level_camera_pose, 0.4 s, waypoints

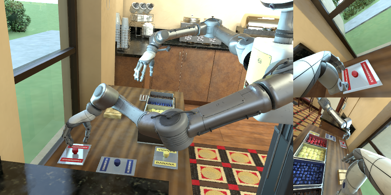R 27 422 1395, 0 100 0, -57 0 -82, 104, tips 8 -13 131, 24 111 135, 7 115 134, -11 115 130. L -244 568 911, 0 100 0, 97 0 23, 37, tips 14 -24 134, 25 -77 135, 7 -77 135, -11 -79 131. Base. Camera 660, 3 37 93, 100 -7 0
R507605599500600500443500418104t500500500i500500500m500500500r500500500 L439642478500600500597500523037t500500500i500500500m500500500r500500500 B500500500

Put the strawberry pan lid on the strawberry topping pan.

Rt500500501i500505498m500499499 L435648482500600500597500523038i500501500r499501500
